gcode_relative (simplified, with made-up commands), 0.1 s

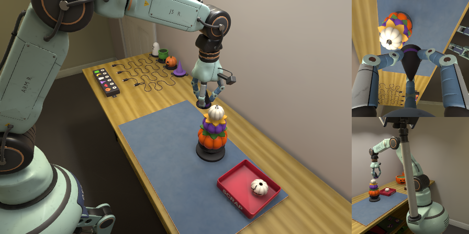R 532 -70 304, 0 0 -100, -94 34 0, 30, tips 0 -22 146, 20 11 146, -20 12 146. Base. Camera 147 -530 746, 38 65 -66, 86 -51 -1

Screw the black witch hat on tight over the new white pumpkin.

G91 G1 X8.6 Y-0.6 Z-0.1 A0.0 B0.0 C0.0 S15.5
